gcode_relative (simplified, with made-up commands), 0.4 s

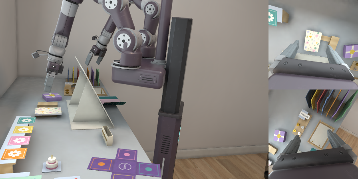R 416 -290 1025, 44 -15 -88, -35 -94 -1, 94. L 431 202 967, 20 13 -97, 54 -84 0, 94. Base. Camera -209 1193 1278, 21 -95 -25, -97 -24 9

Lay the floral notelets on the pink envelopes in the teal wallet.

T2 G91 G1 X-0.2 Y-0.1 Z-65.8 A-0.5 B0.5 C0.1 S94.0
